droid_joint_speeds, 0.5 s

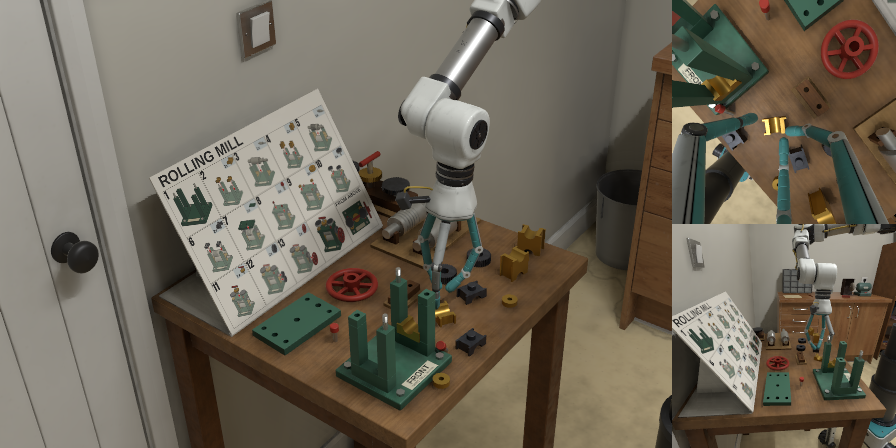R joints 83 41 -118 102 -105 54 -22, 439 -123 54, 6 9 -99, -3 -100 -9, 35, tips 0 -52 200, 8 5 200, -10 5 199. Torso joints 533. Base. Camera 198 1083 972, 28 -79 -54, -95 -30 -6

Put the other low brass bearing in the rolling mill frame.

[-0.03, -0.05, 0.08, -0.01, 0.03, 0.17, 0.74, 0.80, 0.000, 0.002, 0.000, 0.000, 0.000, 0.000, 0.000, 0.000, 0.000, 0.000, 0.000, 0.000, 0.000]
